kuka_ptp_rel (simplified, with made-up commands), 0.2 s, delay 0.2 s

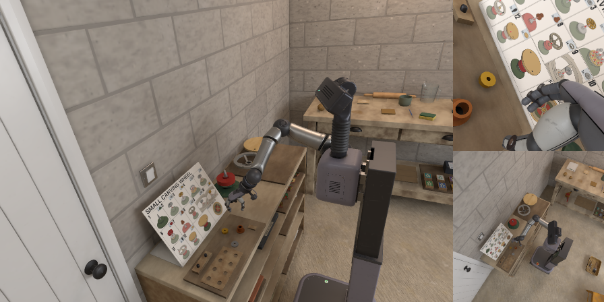R joints 113 4 60 100 -113 -50 87, 474 147 98, 0 -1 -100, 92 38 0, 46, tips 13 10 105, 20 68 105, 5 69 105, -9 34 55. Torso joints 784. Base. Camera -53 1057 976, 45 -76 -47, -88 -46 -11

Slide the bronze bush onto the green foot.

PTP_REL {A1 -2.37, A2 -1.43, A3 -1.75, A4 -1.33, A5 -2.84, A6 2.99, A7 -1.15}
GRIP(45.9)
